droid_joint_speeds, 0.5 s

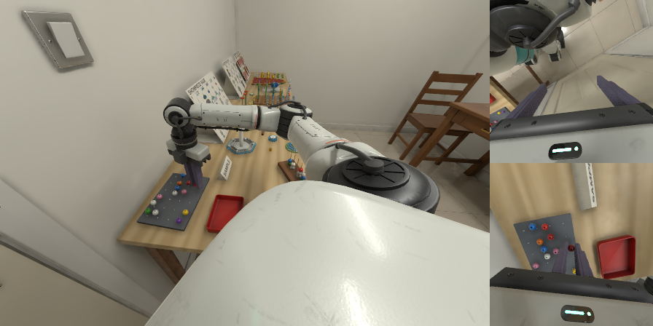R joints 71 61 -68 99 -98 96 125, 466 -344 56, 0 1 -100, -100 -2 0, 17. L joints 21 117 29 136 -35 101 -126, 195 285 290, 0 0 -100, 0 100 0, 128. Torso joints 287. Base. Head -60 39. Camera 113 -74 486, 39 -67 -64, -87 -50 0

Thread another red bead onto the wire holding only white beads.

[0.06, 0.41, 0.13, 0.25, 0.19, 0.13, -0.45, 0.88, 0.00, 0.00, 0.00, 0.00, 0.00, 0.00, 0.00, 0.00, 0.000, 0.000, 0.000, 0.000, 0.00, 0.00]
